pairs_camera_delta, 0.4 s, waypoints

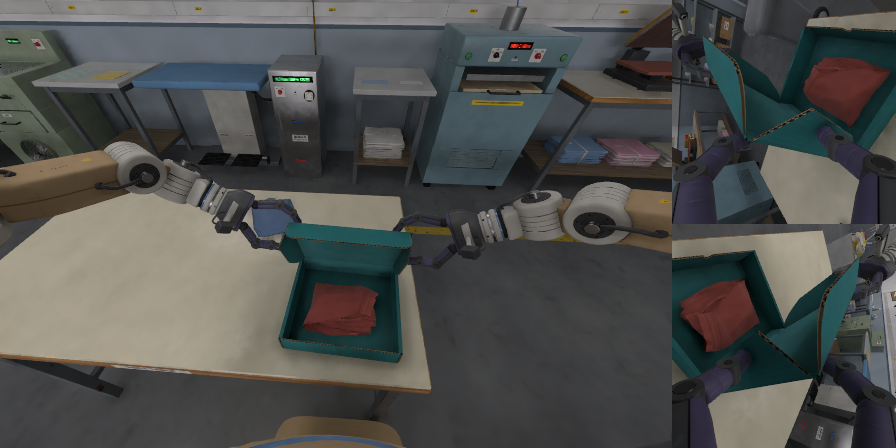R 152 45 546, -82 25 51, -42 -87 -24, 62, tips 0 -40 146, 0 39 146. L -112 20 569, 82 43 37, -55 76 35, 62, tips 0 40 147, 0 -39 147. Base. Camera 678, 0 -70 -71

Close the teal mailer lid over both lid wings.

R: position x=-13 y=+7 z=-2 rotation rx=+3.1 ry=-0.2 rz=-1.0 grip=-1 thumb thumb_x=+0 thumb_y=+1 thumb_z=-1 index index_x=+0 index_y=+0 index_z=+1 | L: position x=+11 y=+11 z=-4 rotation rx=+1.3 ry=+0.5 rz=-3.1 grip=-2 thumb thumb_x=+0 thumb_y=-2 thumb_z=+0 index index_x=+0 index_y=+0 index_z=+0 | base forward=+0 left=+0 turn_left=+0.0
